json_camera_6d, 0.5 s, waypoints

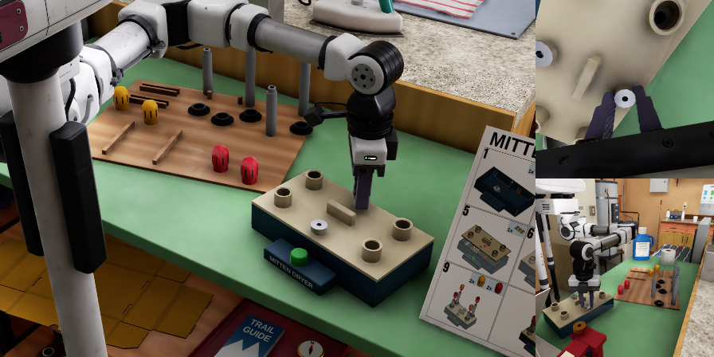R 149 27 1191, -2 83 56, 3 -56 83, 26. Base. Camera 768, 2 -83 -56
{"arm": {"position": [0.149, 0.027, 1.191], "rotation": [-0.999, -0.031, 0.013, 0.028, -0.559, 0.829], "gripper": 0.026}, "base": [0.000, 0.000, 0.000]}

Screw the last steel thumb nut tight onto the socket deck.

{"arm": {"position": [0.149, 0.028, 1.191], "rotation": [-0.907, -0.252, 0.338, 0.421, -0.501, 0.756], "gripper": 0.035}, "base": [0.000, 0.000, 0.000]}
